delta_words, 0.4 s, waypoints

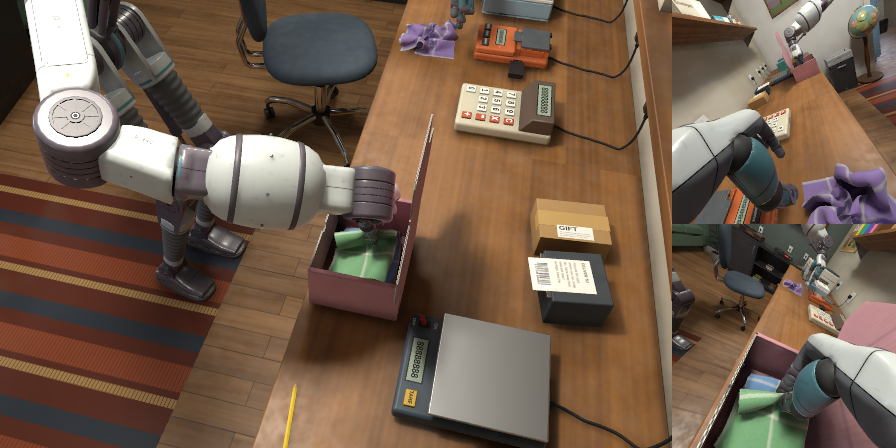R 73 926 799, -4 100 0, 41 1 91, 0, tips 13 46 153, 26 59 153, 9 56 79. L 331 877 1525, -6 99 -14, -7 14 99, 30, tips 21 -23 153, 22 -93 154, 9 -54 93. Base. Camera 1743, 0 75 66, 100 0 0

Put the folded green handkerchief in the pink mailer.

R right 3 up 1 away 5 tipaway 7 tipright 3t509503501i498510502m500499513 L right 0 close 1t500500500i499501500m500500500 B500500500
